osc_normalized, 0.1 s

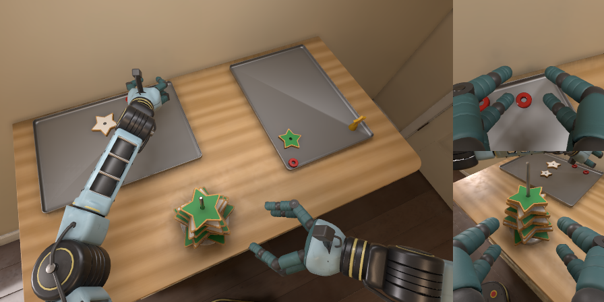R 391 65 179, 27 83 -48, 95 -31 0, 64, tips 19 -40 131, 19 40 131, -19 43 131, -19 -43 131. L 790 402 77, 88 15 -45, 17 -99 0, 35, tips 19 26 131, 19 -26 131, -19 -26 131, -19 26 131. Base. Camera 302 151 668, 45 1 -89, 9 -100 4

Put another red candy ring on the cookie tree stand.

[0.000, 0.000, 0.000, 0.000, 0.000, 0.000, -0.15, 0.000, 0.000, 0.000, 0.000, 0.000, 0.000, 0.000, 0.000, 0.000, 0.000, 0.000, 0.000, 0.004, 0.015, -0.009, 0.000, 0.000, 0.000, 0.36, 0.000, 0.000, 0.000, 0.000, 0.000, 0.000, 0.000, 0.000, 0.000, 0.000, 0.000, 0.000, 0.000, 0.000, 0.000]
